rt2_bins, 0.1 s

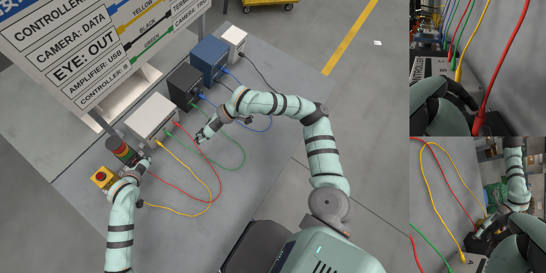R 555 -209 161, 54 3 -84, -6 100 0, 35, tips 13 7 94, 13 72 94, 5 37 62. L 688 13 44, 57 1 -82, -1 100 0, 14, tips 14 -21 91, 14 -58 92, 5 -36 63. Base. Camera 378 24 821, 22 -31 -92, -79 -62 2

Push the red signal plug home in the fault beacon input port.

0 128 128 128 128 128 128 143 128 128 128 128 128 128 128 128 128 128 128 128 128 128 128 235 128 128 128 128 128 128 128 128 128 128 128 128
